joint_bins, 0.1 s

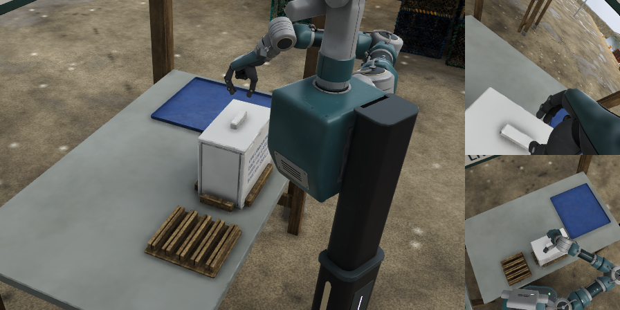R joints 79 60 -70 128 69 -73 42, 467 -103 342, -1 2 -100, 88 47 0, 36, tips 15 21 124, 24 72 125, 6 72 125, -10 40 65, -21 39 60. Torso joints 733. Base. Camera -558 764 1063, 63 -52 -58, -61 -79 4

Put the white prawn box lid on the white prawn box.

130 128 126 128 129 129 128 96 128 128 128 128 128 128 128 128 128 128 128 128 128 128 128 128 128 128 128
